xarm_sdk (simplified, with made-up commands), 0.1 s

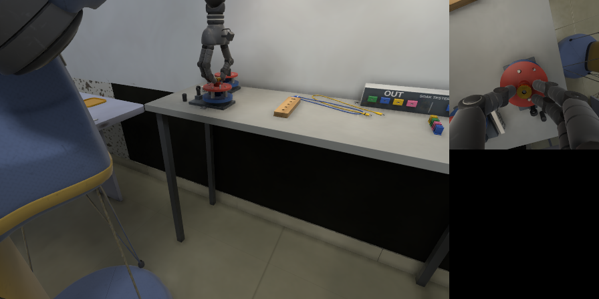R 664 32 962, -1 0 -100, -99 11 1, 30, tips 0 -27 176, 15 25 178, -15 26 178. Base. Camera 30 -637 1152, 62 62 -48, 70 -71 -2
arm.set_servo_cartesian([664.5, 31.6, 962.2, 179.4, 0.0, -96.4])
arm.set_gripper_position(169)
arm.move_thumb(0.0, -27.2, 176.4)
arm.move_index(15.2, 25.5, 177.6)
arm.move_middle(-15.2, 25.7, 178.0)
base.move(0.0, 0.0, 0.0)

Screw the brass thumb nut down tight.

arm.set_servo_cartesian([664.6, 31.0, 963.1, 179.6, 0.5, -70.9])
arm.move_thumb(0.0, -27.1, 176.4)
arm.move_index(15.2, 25.6, 177.6)
arm.move_middle(-15.2, 25.8, 177.9)
base.move(0.1, 0.0, 0.0)
